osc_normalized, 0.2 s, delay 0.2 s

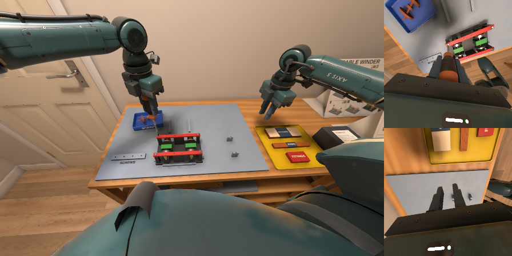R 390 -430 158, 0 0 -100, -100 8 0, 23. L 476 3 222, -1 1 -100, -76 -65 0, 29. Base. Head -18 47. Camera 105 -25 498, 65 -21 -73, -31 -95 0

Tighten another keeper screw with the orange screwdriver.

[0.000, 0.000, 0.000, 0.000, 0.000, 0.000, 0.58, 0.000, 0.000, 0.000, -0.003, 0.003, -0.681, 1.00, 0.000, 0.000, 0.000, 0.000, 0.000]
